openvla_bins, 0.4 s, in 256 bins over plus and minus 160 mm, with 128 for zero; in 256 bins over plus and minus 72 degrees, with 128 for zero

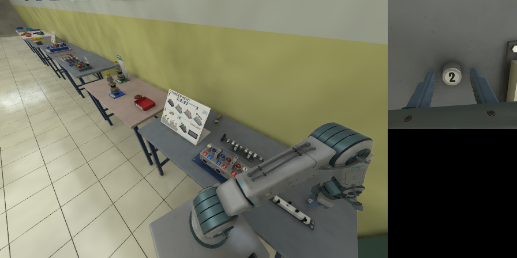R 621 380 681, 0 71 70, -66 53 -54, 50. Base. Head -29 45. Camera 779, 0 -71 -70

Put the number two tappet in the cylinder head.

128 129 129 128 128 128 115 128 128 128 128 128
